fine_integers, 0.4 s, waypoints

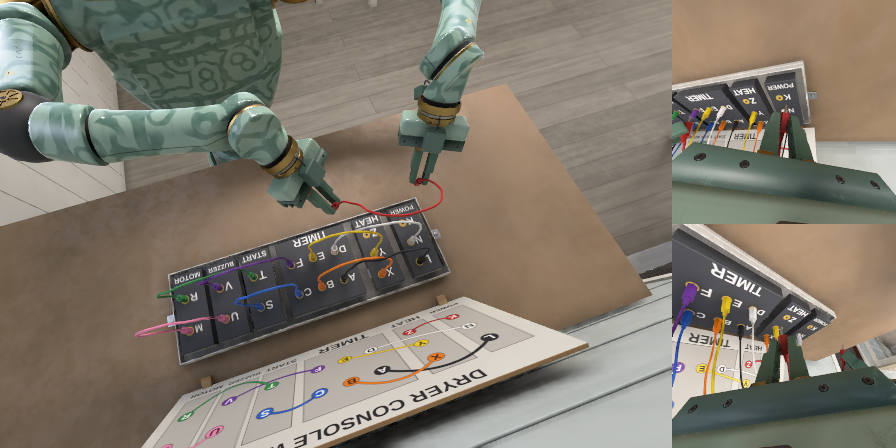R 540 172 990, 38 45 -81, -76 65 1, 12. L 537 356 985, 40 -21 -89, 44 90 -1, 12. Base. Camera 790 113 1534, -36 10 -93, 31 95 -2
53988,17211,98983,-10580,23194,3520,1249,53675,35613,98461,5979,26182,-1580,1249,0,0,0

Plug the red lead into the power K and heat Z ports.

57856,22737,93315,-9479,20577,4741,21,57418,32828,93006,5432,23396,-2253,21,-7,-2,-1
